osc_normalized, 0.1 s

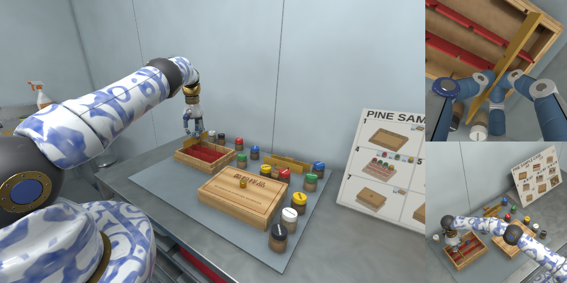R 643 272 957, 0 -1 -100, 1 100 -1, 0, tips 0 -9 146, 6 4 145, -5 4 146. Base. Camera 69 -336 1282, 69 61 -39, 65 -76 -5

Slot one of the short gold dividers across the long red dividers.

[0.000, 0.002, -0.021, 0.000, 0.001, 0.005, 0.78, 0.000, 0.000, 0.000, 0.000, 0.000, 0.000, 0.000, 0.000, 0.000, 0.000, 0.000, 0.000]
